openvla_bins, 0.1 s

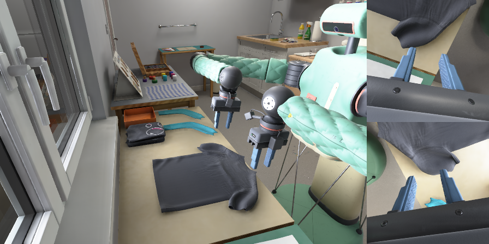R 166 14 947, -9 90 42, -99 -2 -17, 40. L 247 132 700, -9 91 41, 94 -6 33, 40. Base. Camera 577, -4 -89 -45

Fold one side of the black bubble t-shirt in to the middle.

123 133 122 128 136 131 94 127 130 128 129 120 123 93 128 128 128
